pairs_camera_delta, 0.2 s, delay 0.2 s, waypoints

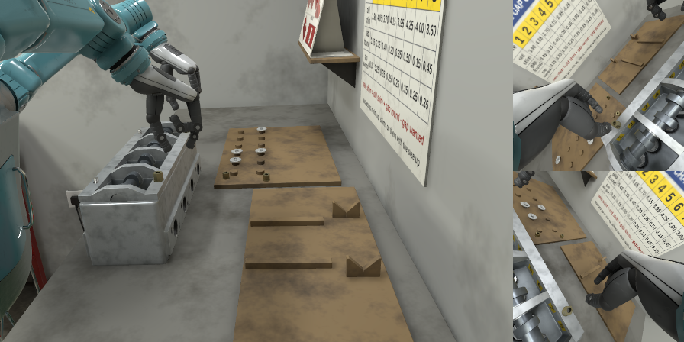R -132 -48 752, 4 93 38, 94 -16 29, 13, tips 15 27 124, 15 66 125, 6 44 74. L -167 -153 1014, 5 92 38, -98 -4 21, 13, tips 16 -27 124, 15 -67 125, 6 -43 74. Base. Camera 430, -4 -93 -38

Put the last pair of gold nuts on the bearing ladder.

R: position x=+0 y=+0 z=+0 rotation rx=+0.0 ry=+0.1 rz=+0.0 grip=+1 thumb thumb_x=+0 thumb_y=+0 thumb_z=+0 index index_x=-1 index_y=+1 index_z=+0 middle middle_x=+0 middle_y=+0 middle_z=-1 | L: position x=+0 y=+0 z=+0 grip=-1 thumb thumb_x=+0 thumb_y=+1 thumb_z=+0 index index_x=-1 index_y=+0 index_z=+0 middle middle_x=+0 middle_y=+0 middle_z=+0 | base forward=-1 left=+19 turn_left=+1.0
